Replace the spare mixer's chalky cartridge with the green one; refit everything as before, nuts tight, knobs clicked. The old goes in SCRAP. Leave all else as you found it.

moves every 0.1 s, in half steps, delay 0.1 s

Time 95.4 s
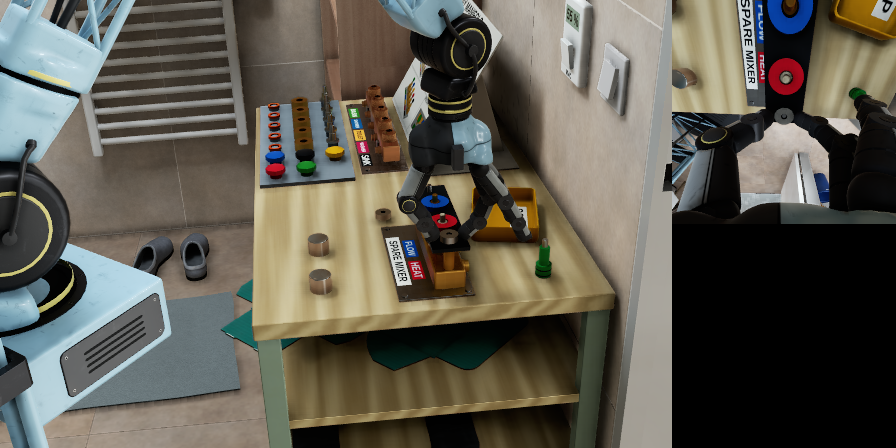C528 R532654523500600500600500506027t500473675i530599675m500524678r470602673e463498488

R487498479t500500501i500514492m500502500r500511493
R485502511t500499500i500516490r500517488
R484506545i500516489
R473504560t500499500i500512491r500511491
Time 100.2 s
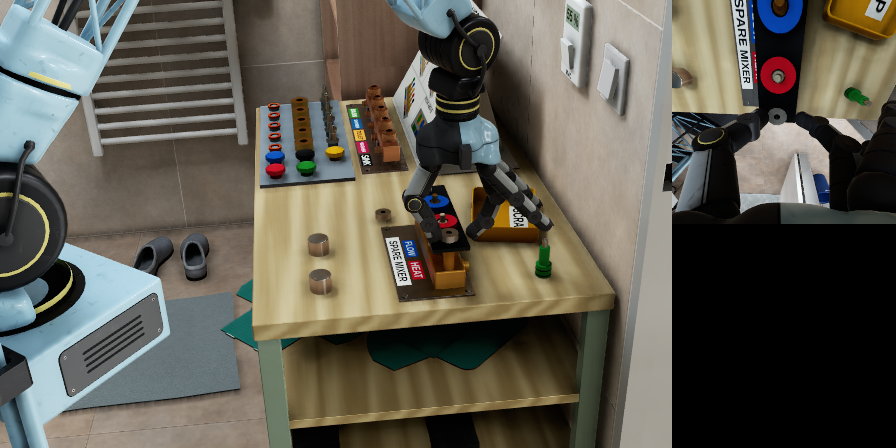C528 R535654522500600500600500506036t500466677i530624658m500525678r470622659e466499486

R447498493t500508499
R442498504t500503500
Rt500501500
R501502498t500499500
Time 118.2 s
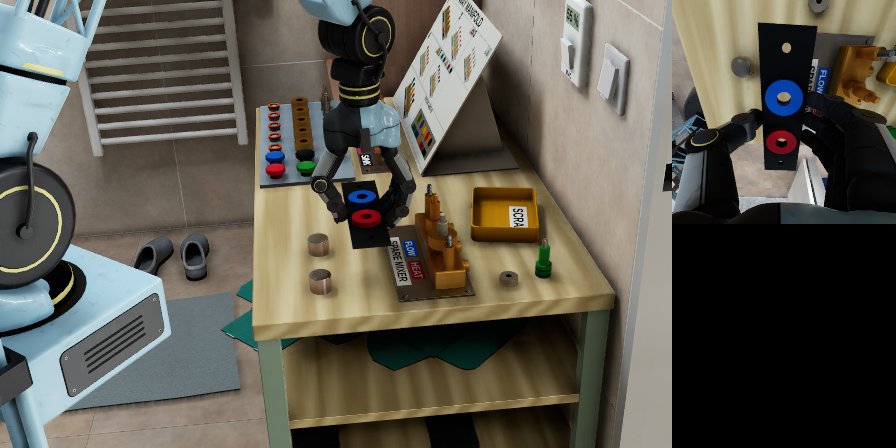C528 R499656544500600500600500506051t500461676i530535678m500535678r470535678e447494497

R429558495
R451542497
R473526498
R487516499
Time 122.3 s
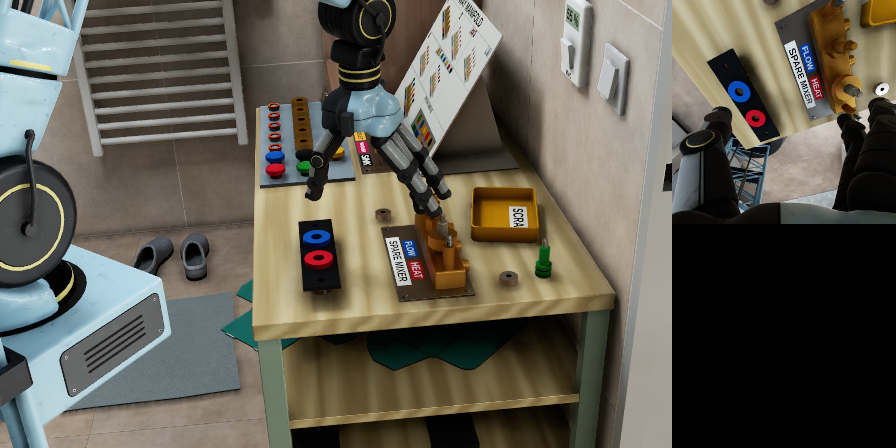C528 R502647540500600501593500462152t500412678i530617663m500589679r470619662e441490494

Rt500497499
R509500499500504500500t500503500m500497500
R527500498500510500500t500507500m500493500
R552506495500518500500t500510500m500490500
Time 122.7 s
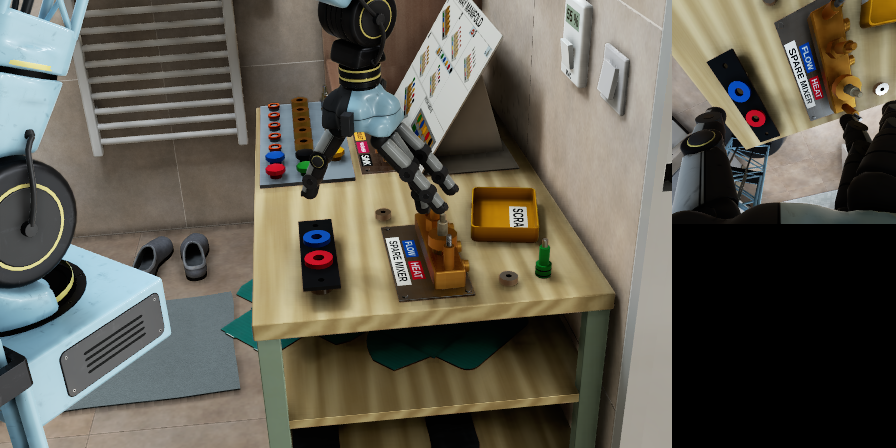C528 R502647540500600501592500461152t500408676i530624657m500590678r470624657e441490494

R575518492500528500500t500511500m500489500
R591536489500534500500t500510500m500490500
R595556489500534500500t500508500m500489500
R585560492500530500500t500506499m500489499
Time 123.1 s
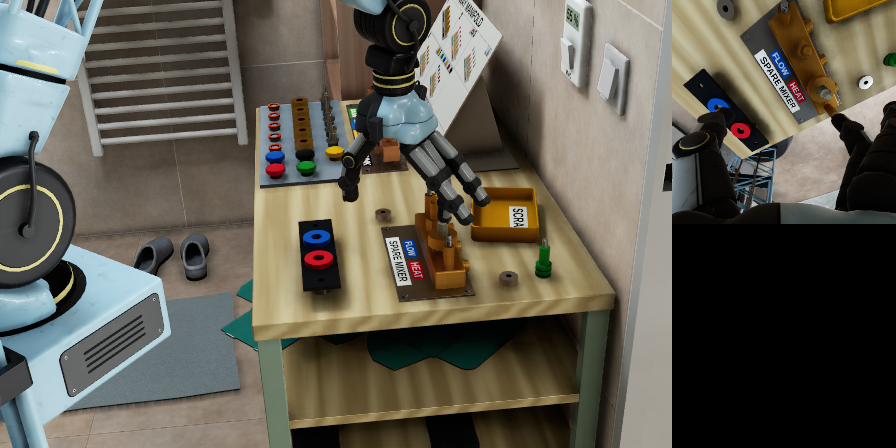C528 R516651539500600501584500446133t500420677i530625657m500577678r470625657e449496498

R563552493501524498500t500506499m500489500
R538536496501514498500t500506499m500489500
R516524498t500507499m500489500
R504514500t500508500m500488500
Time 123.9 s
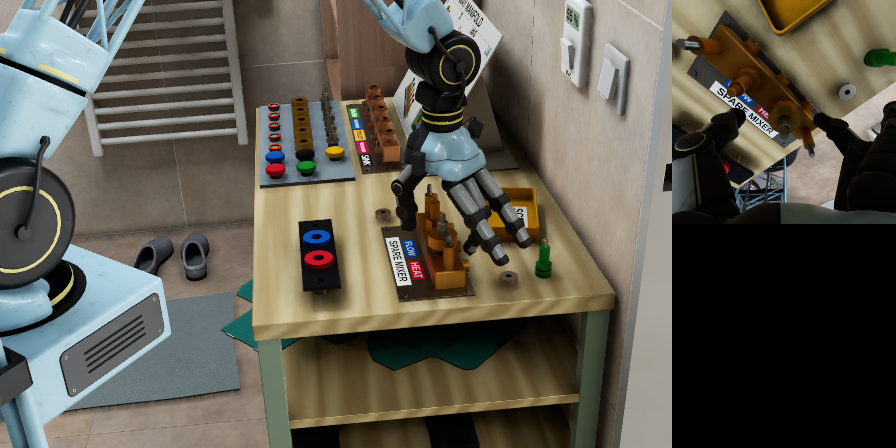C528 R531663537500600501573500432091t500436676i530625657m500550678r470625657e462506505

Rt500509500m500495500
Rt500510500m500495500
Rt500509500
Rt500510500
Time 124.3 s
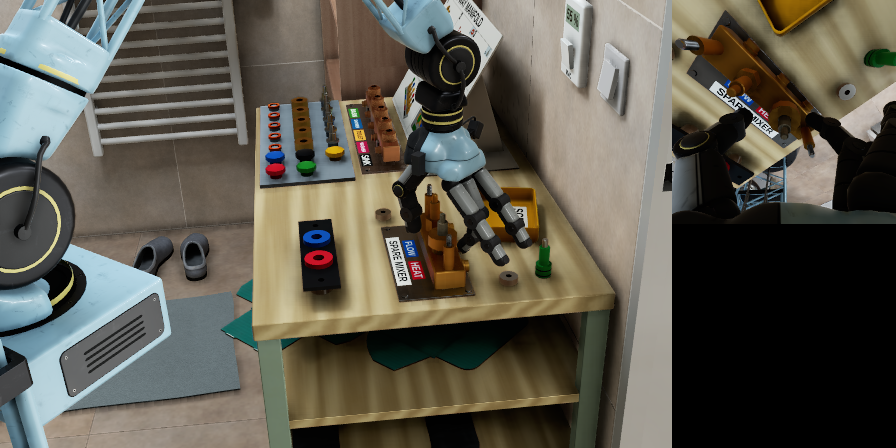C528 R531663537500600501573500432070t500447676i530625657m500540678r470625657e462506505

Rt500511500m500499500
Rt500503500i500499502m500494499r500499501
Ri500500501m500499500r500500499
Rt500502500m500498500r500500499
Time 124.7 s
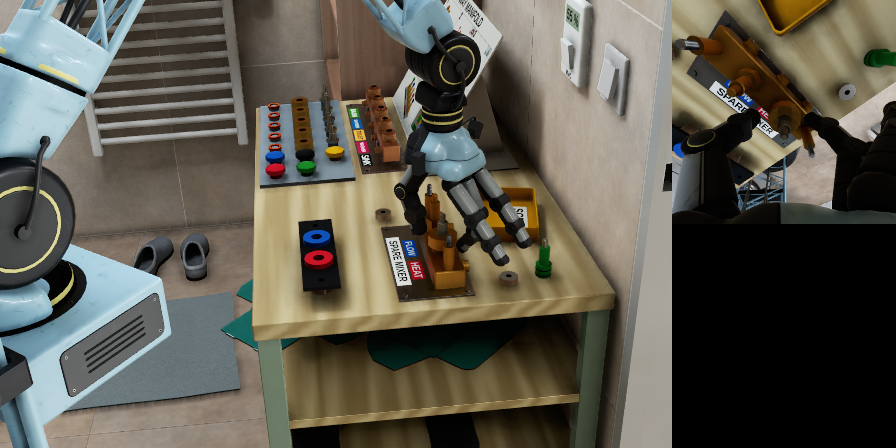C528 R531663537500600501573500432059t500456676i530625657m500538678r470625657e462506505

Rt500506500m500497500r500501499
R501502498t500510500m500495500
Rt500512500
R500500500500498500500t500510500i500502498m500495500
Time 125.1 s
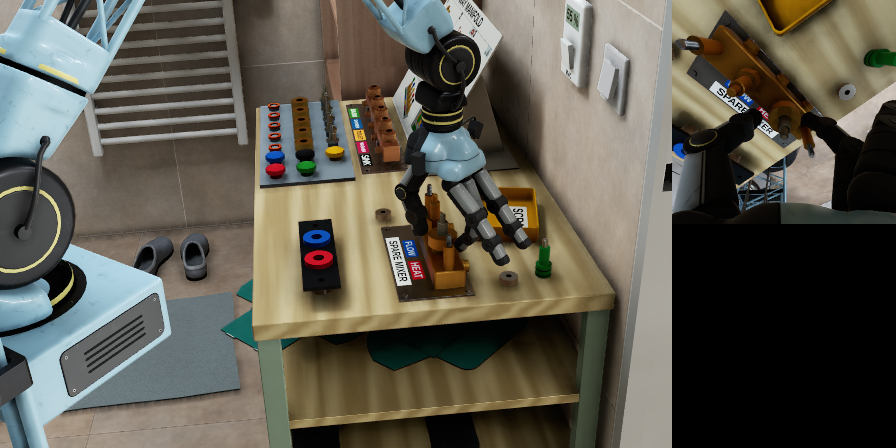C528 R531663537500600501573500432052t500459676i530623659m500534678r470625656e462506505

Rt500505500m500496500
R500500500500498500500t500502499i500502498r500499501
R501500498500498500500t500508497i500499500m500487496r500495505
Rt500515495i500496504m500477492r500493506
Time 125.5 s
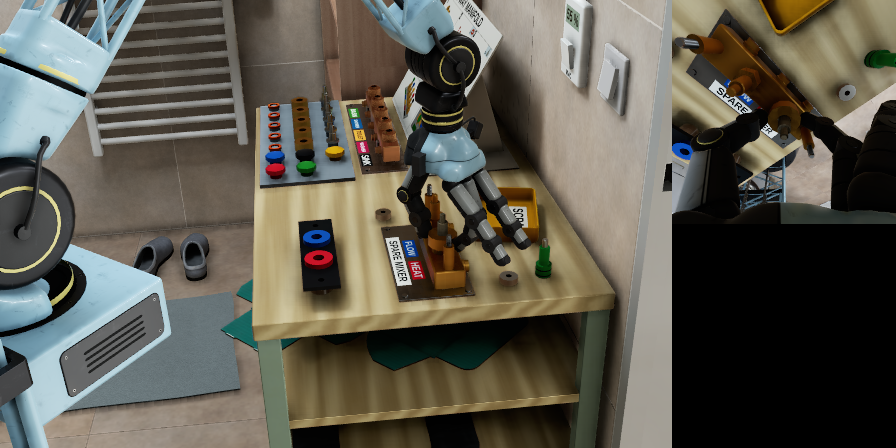C528 R531664537500600500574500433042t500466676i530622659m500531678r470625657e462506505

R500500500500498500500t500517495i500493506m500474491r500493506
R500498500t500518495i500493506r500492506
Ri500492506r500492506
R500498500500494500500r500492506
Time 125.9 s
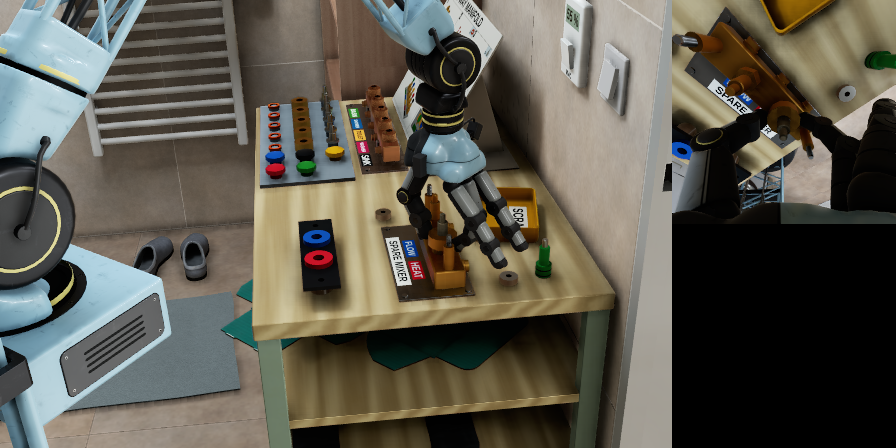C528 R531664537500600500575500434038t500468675i530616665m500529677r470618663e462506505

R500498500500480500500i500496503r500492505
R500498500500462500500r500492505
R500496500500438500500r500492505
R500496500500420500500m500475491r500492505
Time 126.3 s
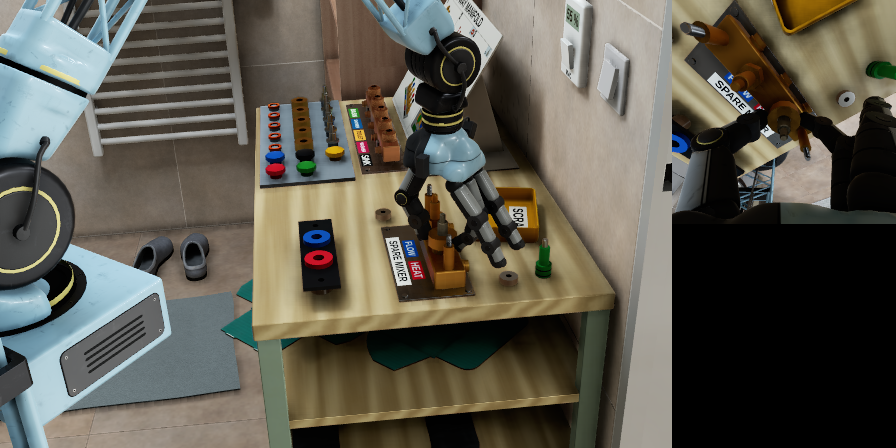C528 R531664537500600500583500445038t500468675i530609670m500529677r470608670e463506504

R502498501500412500500
R502496501502420501500
R503496499502452501500
hold
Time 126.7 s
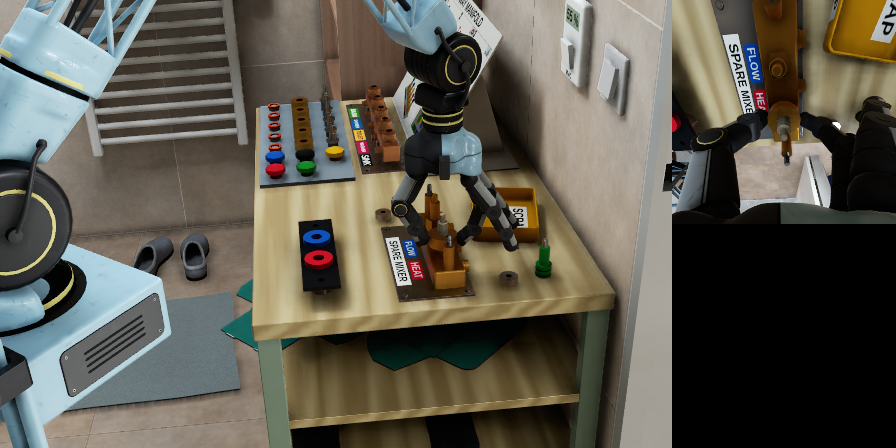C528 R531664537500600500600500500038t500468675i530608670m500529677r470600674e468506497

hold
R500498500500502500500t500515495m500477492
Rt500507498m500489497
Rt500499500m500500501
Rm500501500
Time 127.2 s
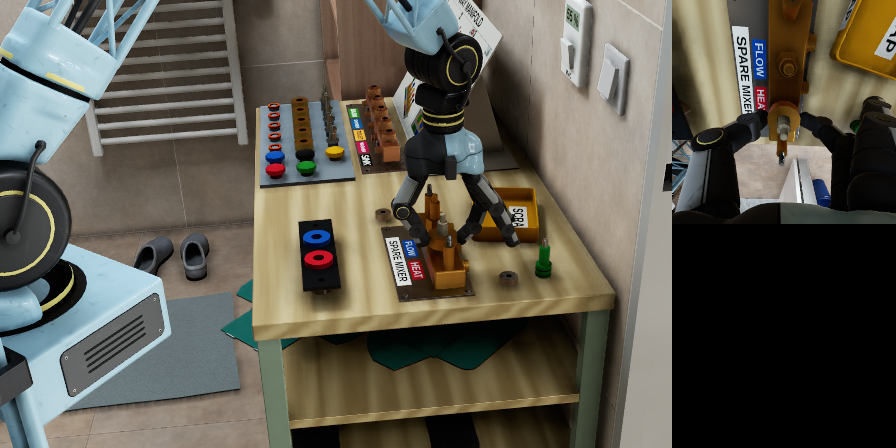C528 R531664537500600500600500507038t500468676i530608670m500529677r470600675e468505496

hold
R502498496t500500499m500501499
R501498481t500499500m500501500
R501498466t500496500m500504500
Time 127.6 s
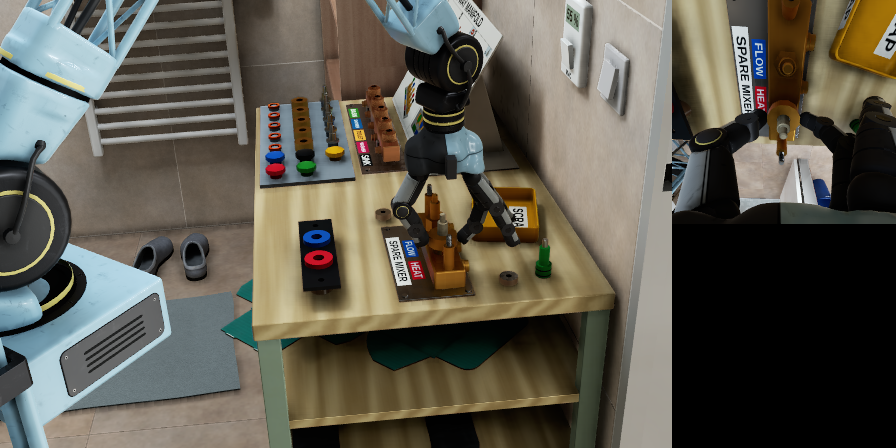C528 R531663537500600500600500507043t500465676i530608670m500531678r470600675e468505496

R489500463
R478500474t500497500i500507495r500510494
R481500516m500502500r500514491
R486500555r500515491
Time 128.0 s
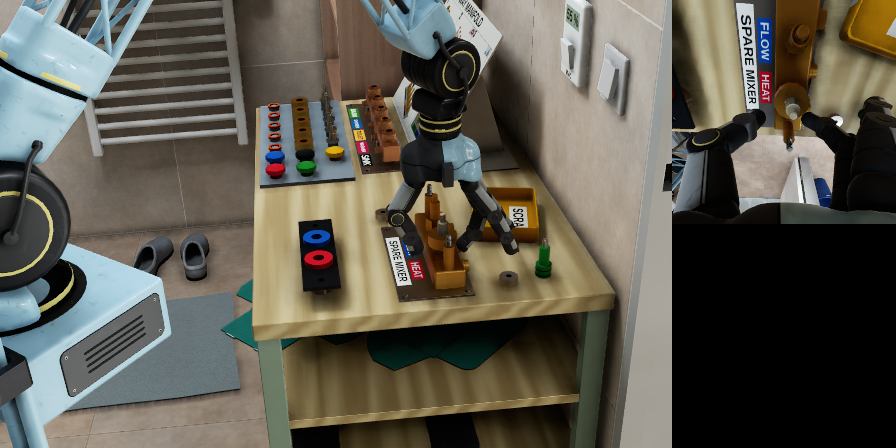C528 R529663531500600501600500507049t500462676i530611668m500535678r470604673e468503493

R468502578i500506495r500513490
R450500575i500506495r500511491
R502498544m500491499
R571500507m500489499e542528498
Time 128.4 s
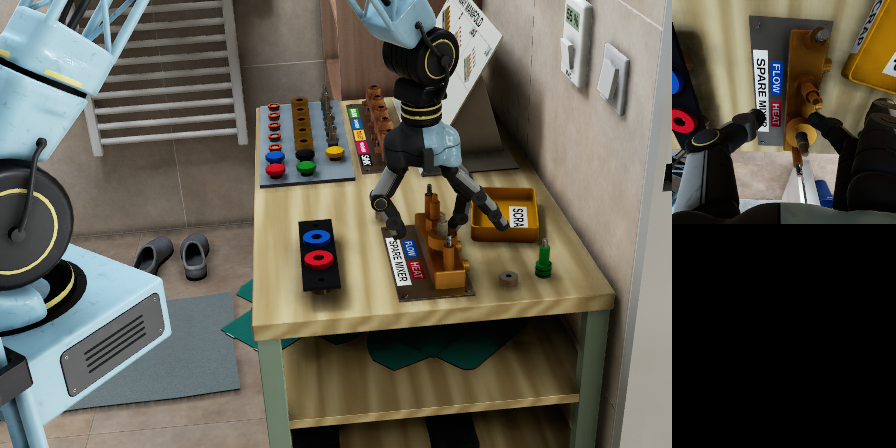C528 R523663545500600500600500507056t500462676i530616665m500541678r470619661e464504500

R578502463i500505496m500496500r500503498
R539502432i500505496m500499500r500502498
R532496422i500505496m500501500
R550498425t500506499i500505495r500501499
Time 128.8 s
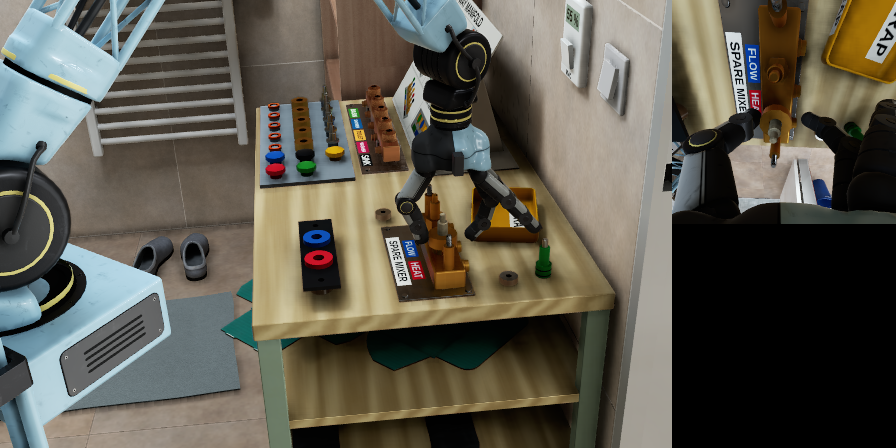C528 R534663537499600500600501507055t500456676i530620661m500534678r470623658e470507497

R500500457t500509499
R428500496t500510499m500501500
R420498537t500505500i500503497
R460498566t500501500i500503497
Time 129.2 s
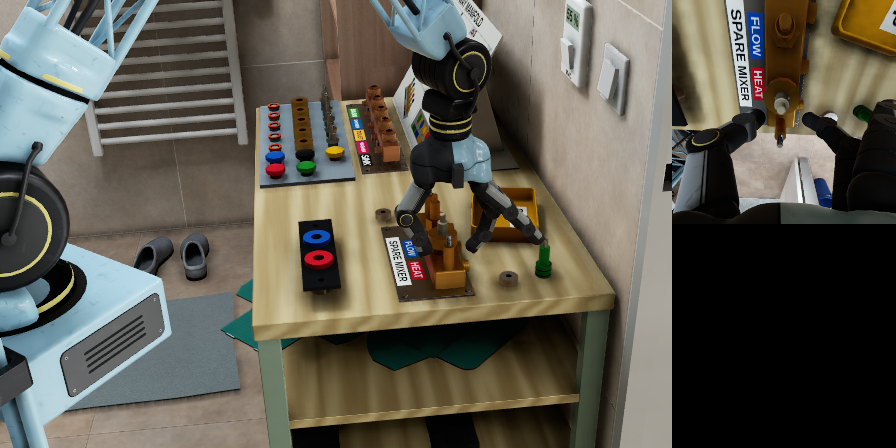C528 R529663530500600501600500507049t500463676i530620661m500536678r470625657e470504492

R467502575t500498500i500503497
R451502573
R502498544i500503497m500491499
R573500506i500503497m500488499
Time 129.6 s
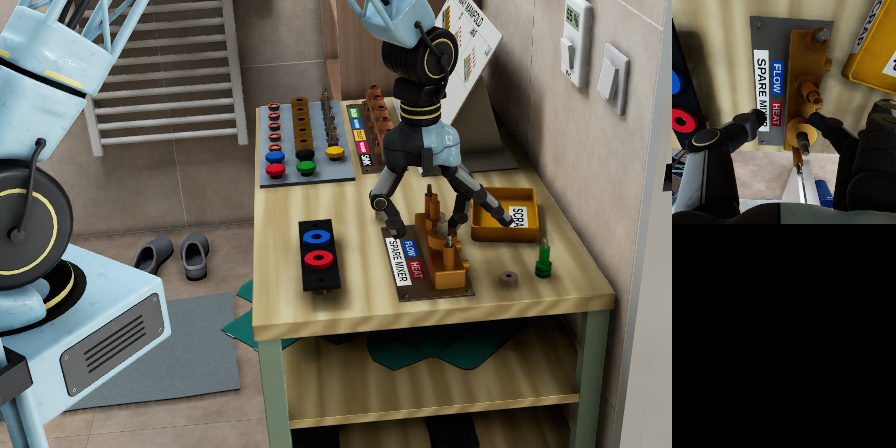C528 R522663545500600500600500507056t500462676i530618663m500542679r470625657e464504499

R580502462i500503497m500496499
R538502433m500499500
R532496422t500501500i500505496m500501500
R551498423t500506500
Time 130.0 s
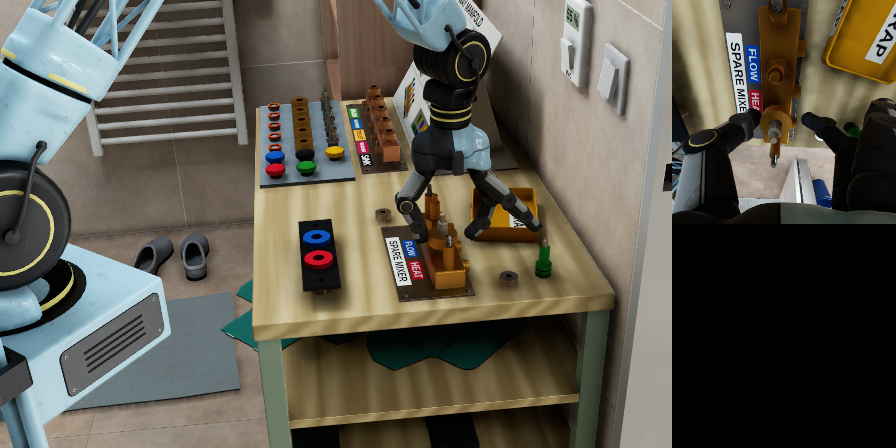C528 R534663537499600500600501507055t500456676i530615665m500535678r470625657e470507497

R501500455t500509499
R428500496t500510499i500505496
R420496538t500505499i500505496
R461498564t500501500
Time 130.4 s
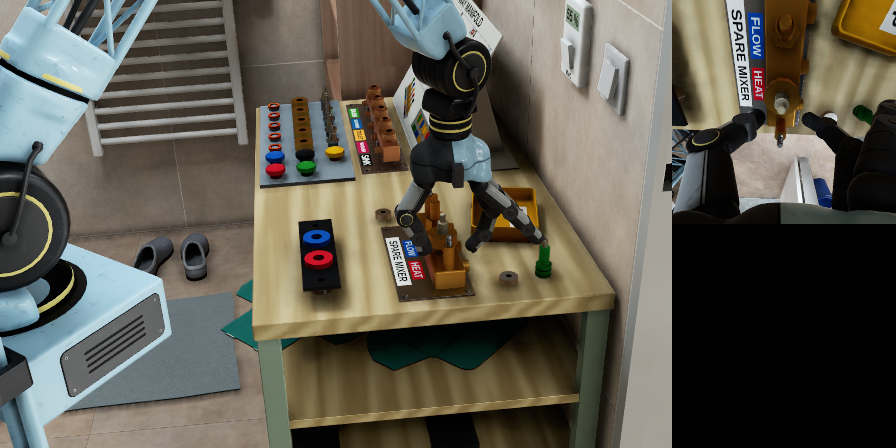C528 R529663530500600501600500507049t500463676i530621660m500535678r470625657e469504492

R467504575t500499500
R451502573i500502498
R501498546t500498500m500491499
R571502505m500488499e542528498
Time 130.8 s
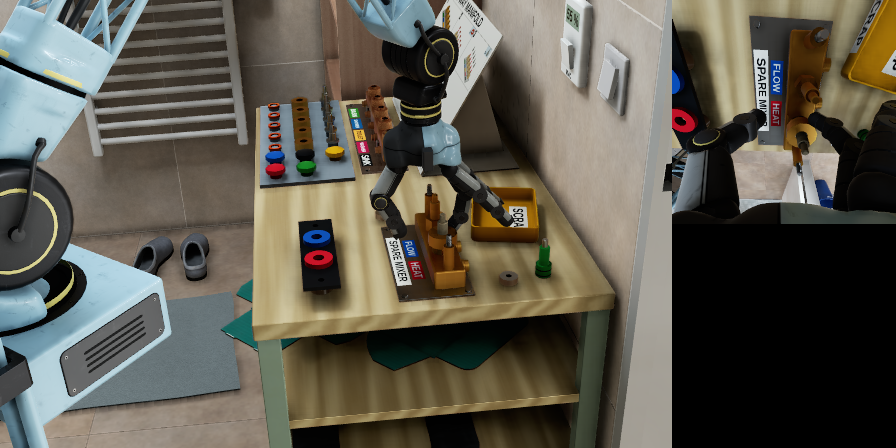C528 R523663545500600500600500507055t500463676i530623659m500541678r470625657e464504499

R580502462m500496500e545518473
R539500432i500503497m500499500e527496459
R534494423m500502500e520492456
R552498426t500506499e525498460
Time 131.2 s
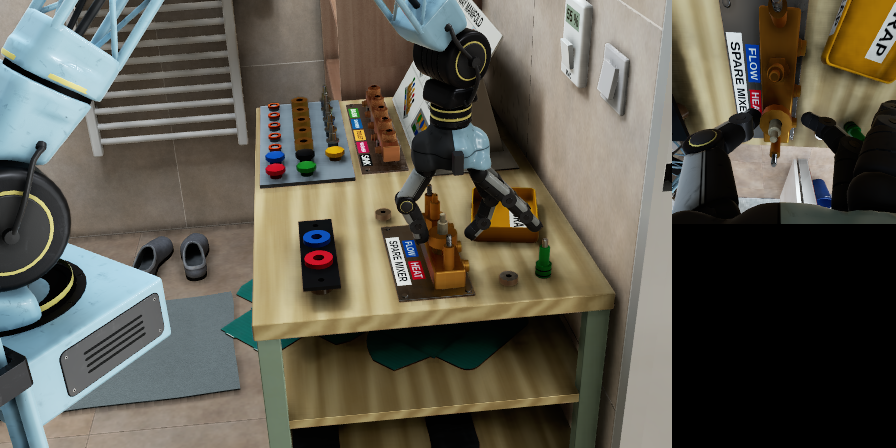C528 R534663537499600500600501507055t500457676i530623659m500534678r470625657e470507496

R500502457t500509499
R427500494t500510499
R420498537
R460498566t500501500
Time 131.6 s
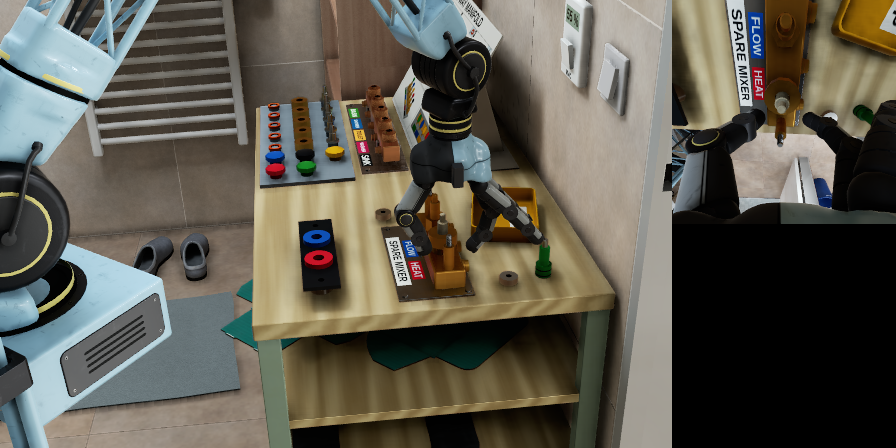C528 R529663530500600501600500507050t500463676i530622659m500536678r470625657e469504491

R468502578t500499500
R451500573m500495500
R502498544t500498500m500490499
R574502504m500488499
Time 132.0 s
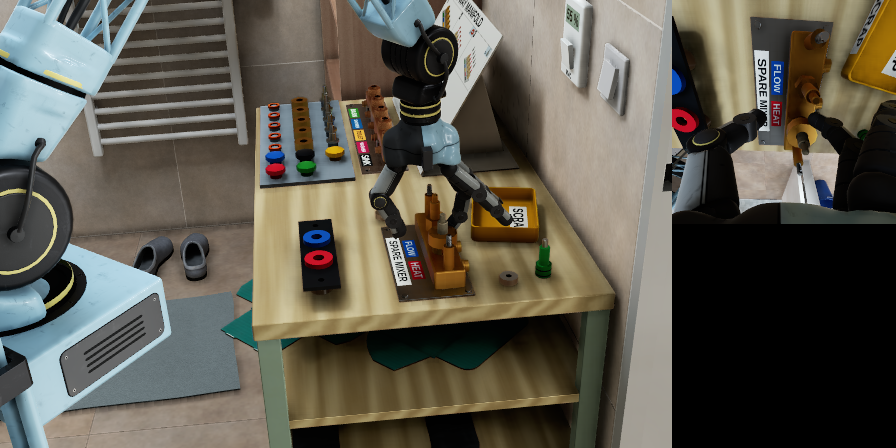C528 R522662545500600500600500507055t500463675i530622659m500541679r470625657e464504499

R581502460m500496499
R539500432m500501500
R534496423t500501500m500502500
R552498426
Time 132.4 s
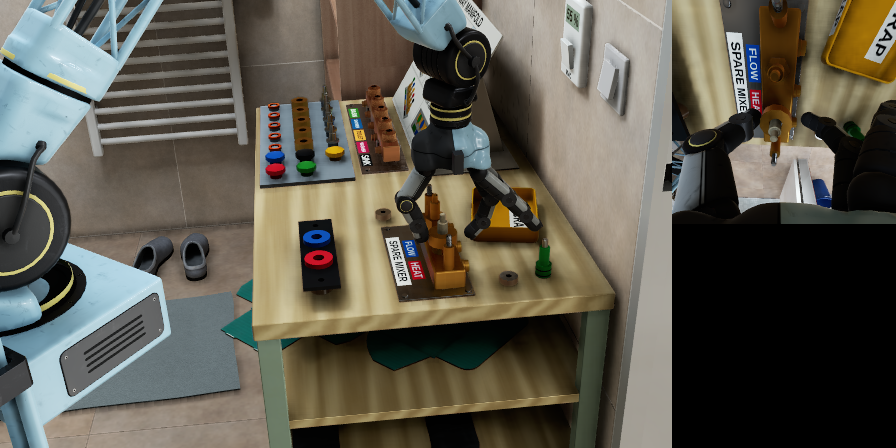C528 R534663537499600500600501507055t500457676i530622659m500535678r470625657e470507497

R501502455t500509499
R427500489t500510499
R419498504
Rt500501500
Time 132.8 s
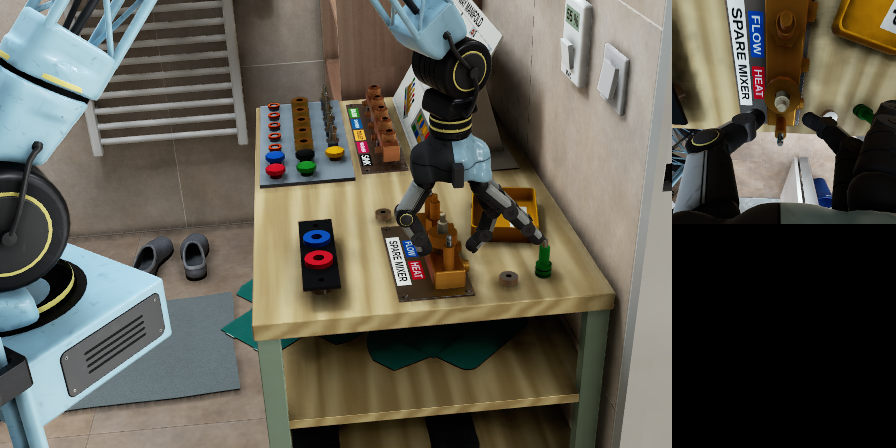C528 R529663529500600501600500507050t500463676i530622659m500536678r470625657e469504492

R501502498t500499500
hold
hold
hold
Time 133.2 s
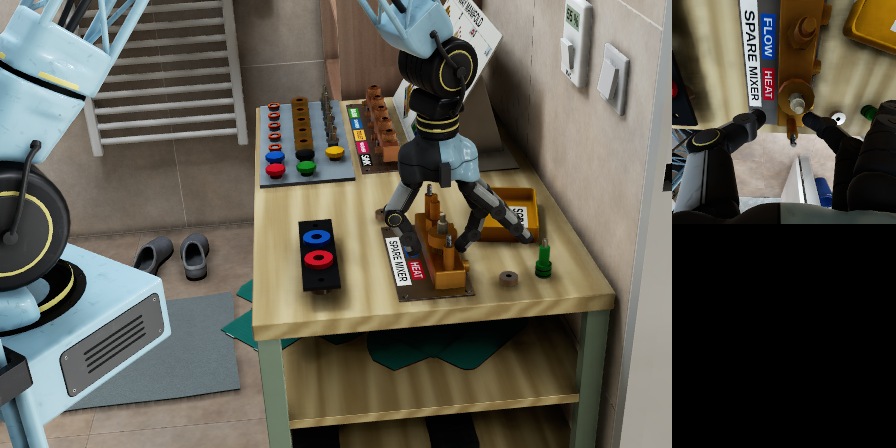C528 R528663529500600500600500507050t500463676i530622659m500536678r470625657e467502492

R502500533
R494498567
R469500582
R451502573
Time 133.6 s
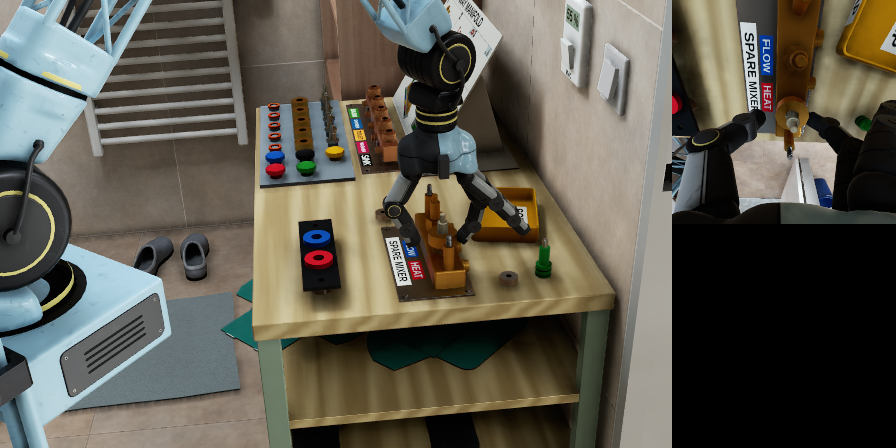C528 R528662538500600500600500506055t500463676i530622659m500541678r470625657e466504495

R500500541m500491499
R569500505m500490499
R579502461m500496500
R539502432m500499500e528496458
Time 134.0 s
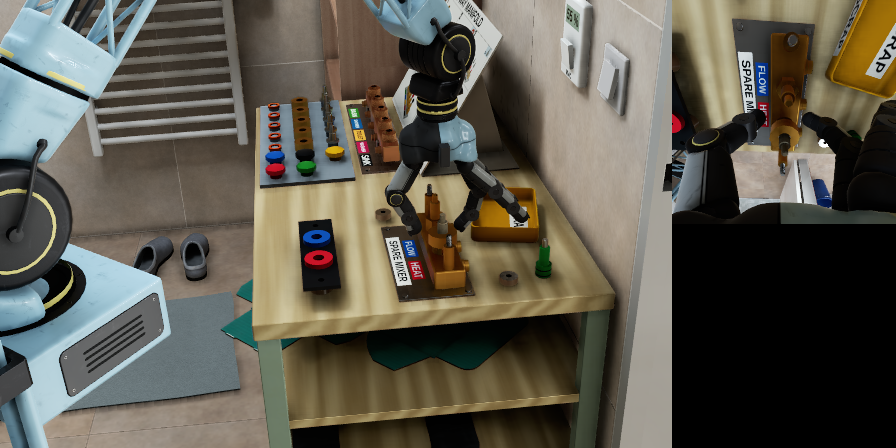C528 R533663544500600500600500507049t500462676i530622659m500535678r470625657e467506500

R534496423m500501500
R551498423
R501502455t500509499
R426500496t500510499
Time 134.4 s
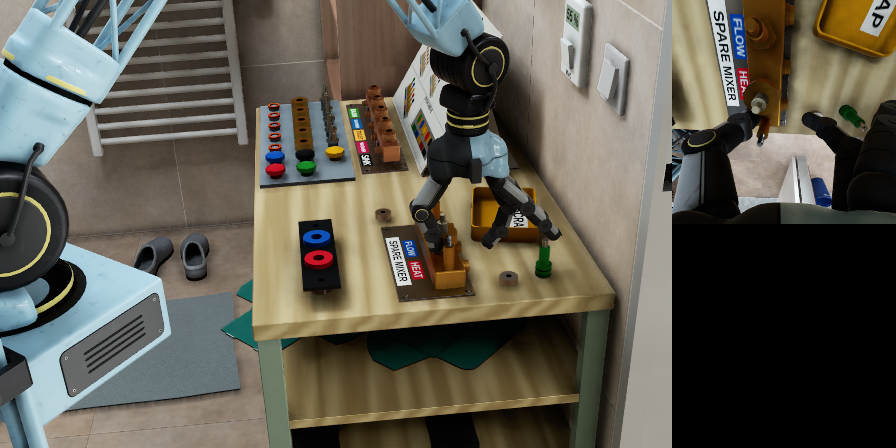C528 R540663529499600501600500507055t500457676i530622659m500535678r470625657e472506492

R420498537
R460498566t500501500
R467504575t500499500
R451502573
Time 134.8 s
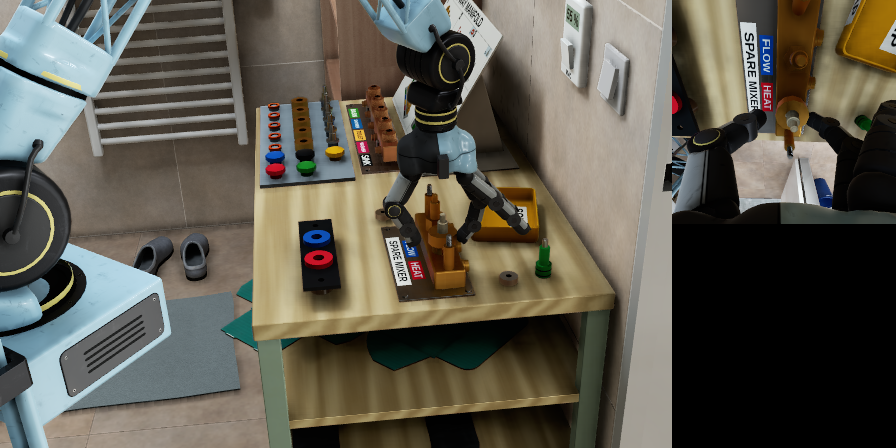C528 R528663537500600501600500506054t500464676i530622659m500541678r470625657e466503495

R502498544m500491499
R571500505m500488499
R579502461m500496500
R538500433m500500501
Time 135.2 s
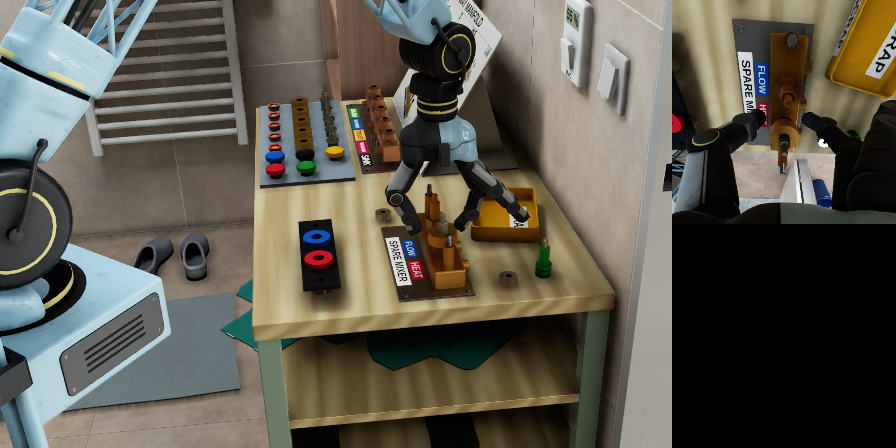C528 R533663544500600500600500507049t500463676i530622659m500535678r470625657e467506500

R534496423m500502500
R553500424
R501502455t500508499
R426500496t500509499
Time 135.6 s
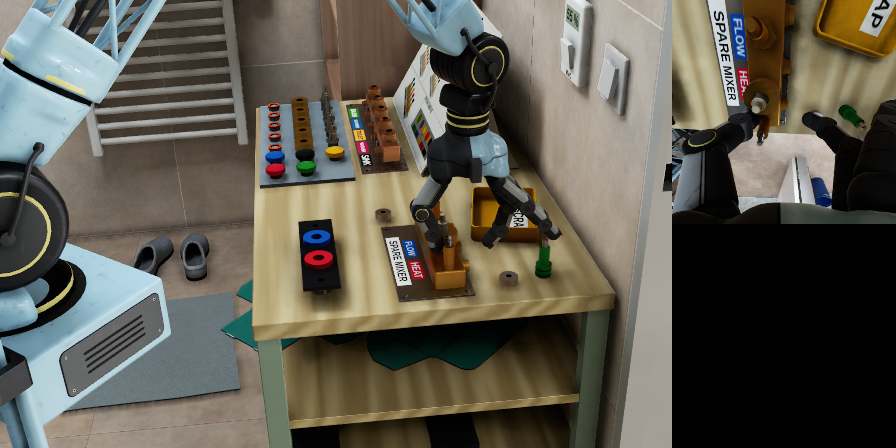C528 R540662529499600501600500507054t500458676i530622659m500536678r470625657e472506493

R418496536t500504500
R461498564t500501500
R469504576t500499500
R449502572m500495500
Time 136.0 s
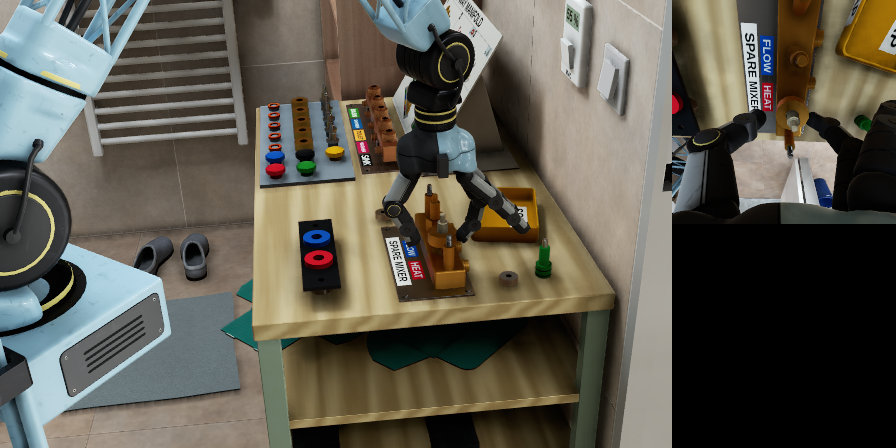C528 R528662537500600501600500506054t500463676i530622659m500541678r470625657e466503495

R483500543
R543502507m500489499
R558500474m500497499
R530496458m500500499e521498470
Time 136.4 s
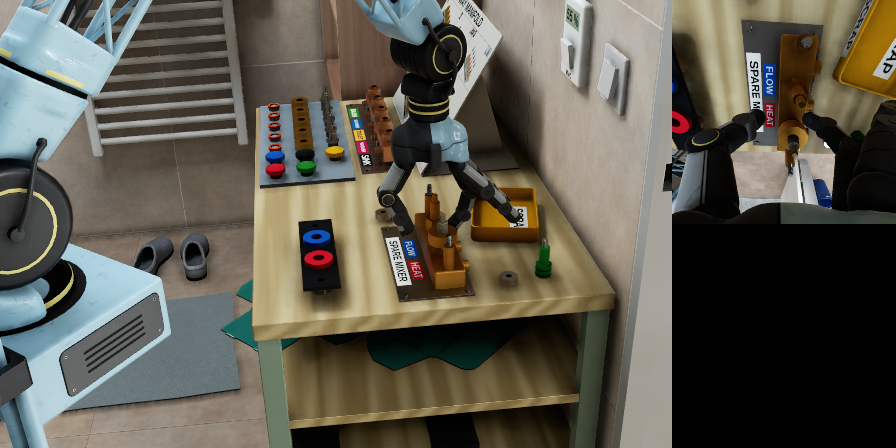C528 R529662544500600500600500507049t500462676i530622659m500535678r470625657e465505500

R507494462m500502500e509492471
R507496473
R503500486
hold
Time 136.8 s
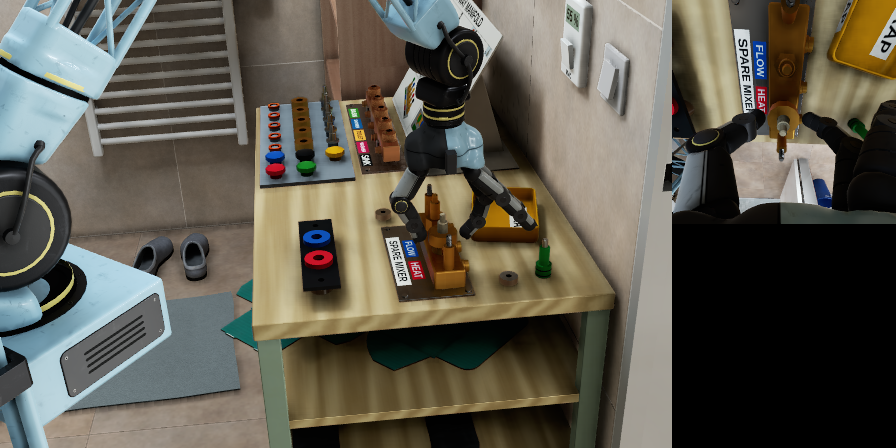C528 R531662537500600501600500507050t500462676i530622659m500536678r470625657e468505495

hold
hold
Rt500503500i500502498m500497500
Rt500504500m500495500
Rt500504500
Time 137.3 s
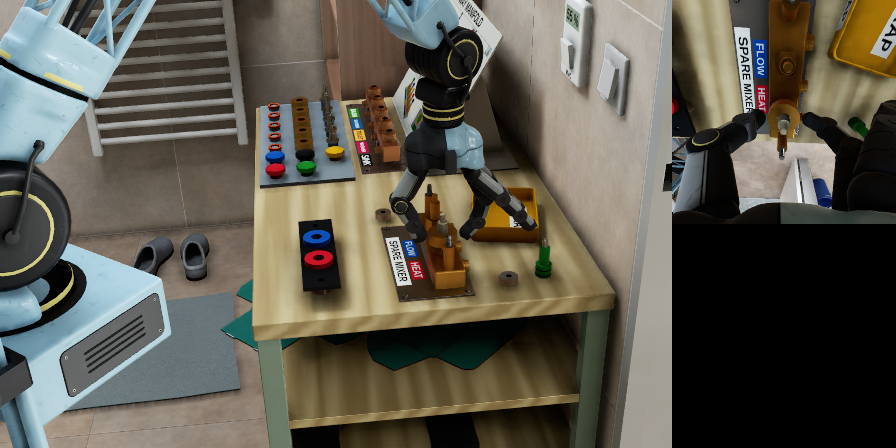C528 R531662537500600500600500507049t500463676i530622659m500535678r470625657e468504495

Rt500504500i500503497m500496500
Rt500504500m500496500
Ri500503497m500495499r500499501
Rt500508498i500499500m500487497r500494505
Rt500513496i500496503m500480493r500493506
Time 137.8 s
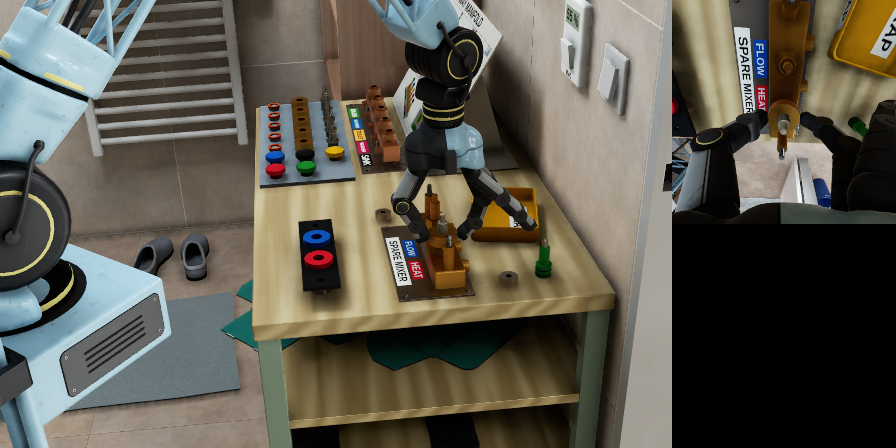C528 R531662537500600500600500507040t500467676i530621660m500531678r470624657e468504495

R500498500t500513496i500493505m500479493r500493506
R500496500t500515496i500494504m500478493r500492506
R500494500i500496502r500492506
R500494500r500492506
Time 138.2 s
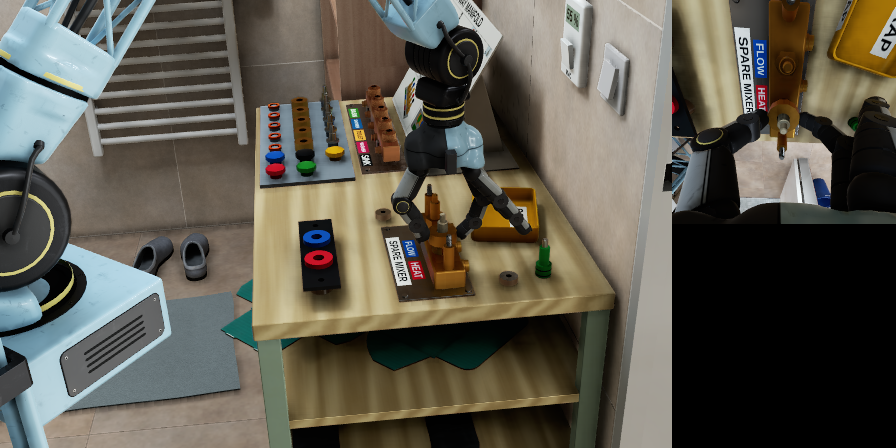C528 R531661537500600500600500507038t500468675i530608670m500529677r470615665e468504495

Ri500502499r500492505
Rr500492505
hold
Rr500493504
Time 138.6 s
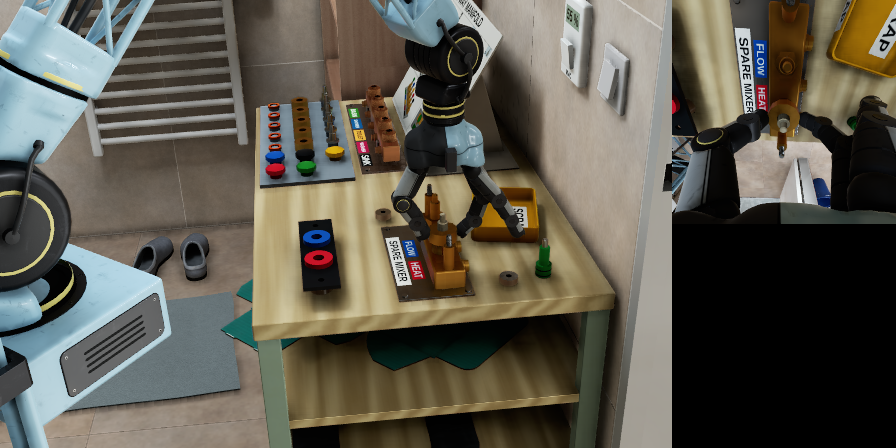C528 R531661537500600500600500507038t500468675i530606671m500529677r470606671e467504495

R500496500
R500480500
R499460497r500496502
R499438497
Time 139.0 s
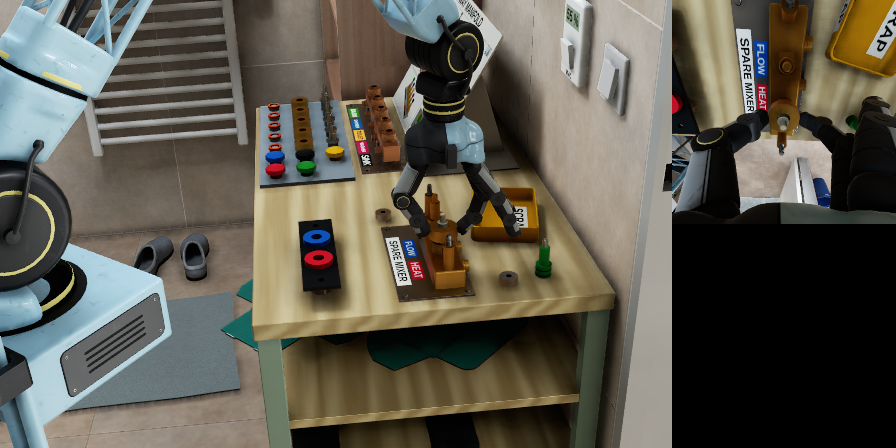C528 R531658537500600500600500507038t500468675i530608670m500529677r470600674e467503494

R496430498500504500500
R486442497500522500500
R469466492500542500500
R449494488499566502500
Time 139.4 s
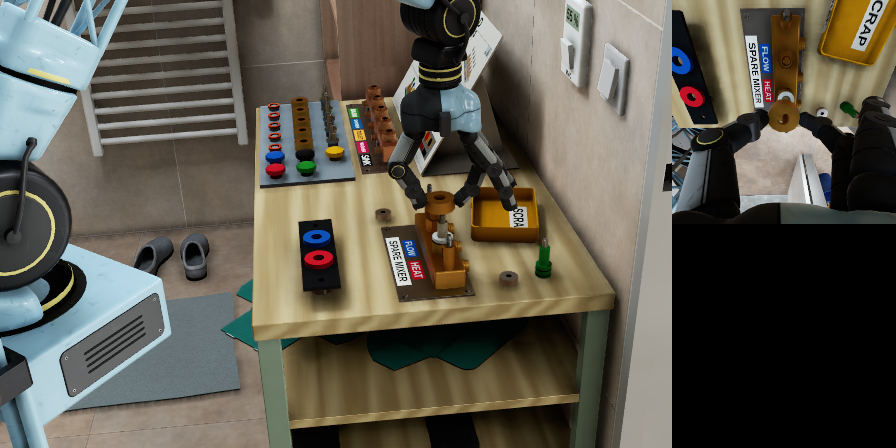C528 R529646536500600501600500496038t500468675i530608670m500529677r470598675e459497491

R435516484499586502500r500498500
R428546481500596500500
R427570479500600500500
R428592479499598502500r500498501
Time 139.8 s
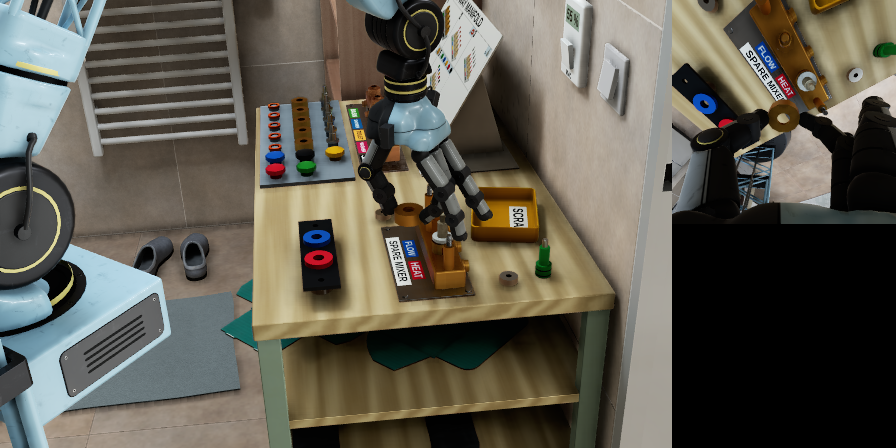C528 R516652533500600501580500439038t500468675i530608670m500529677r470596676e450494494

R432600481499592502500
R446588484498574499500
R461564489498552499500
R481538494500528500500
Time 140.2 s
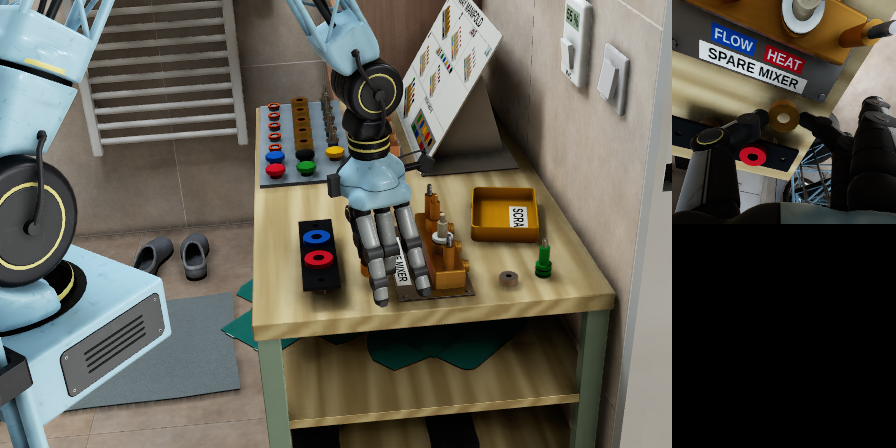C528 R503670529500600500531500405038t500468675i530608670m500529677r470594676e449500506

R493522497
R498510499
hold
hold
